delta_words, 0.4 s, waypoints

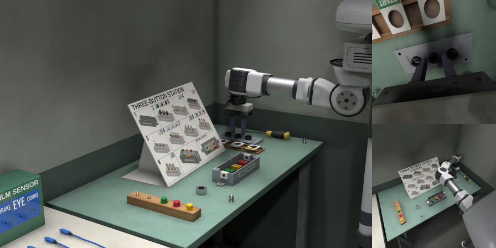R 208 637 2089, 0 100 -1, -83 0 55, 37. Camera 675, 0 28 96, 100 1 0

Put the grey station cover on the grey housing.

R down 11
